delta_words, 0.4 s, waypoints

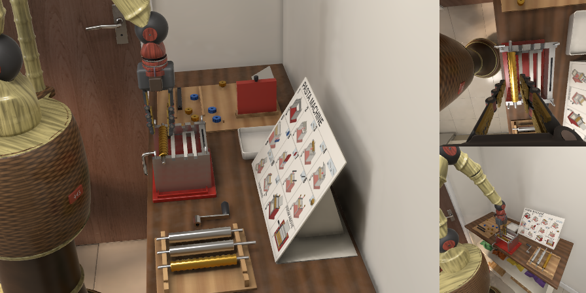R -197 860 1513, -1 100 2, 100 1 5, 35. Base. Camera 1026, -2 52 85, 100 5 0

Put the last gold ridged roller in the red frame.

R right 16 up 20 near 58 tipaway 5 cw 15 tipleft 6 B500500500
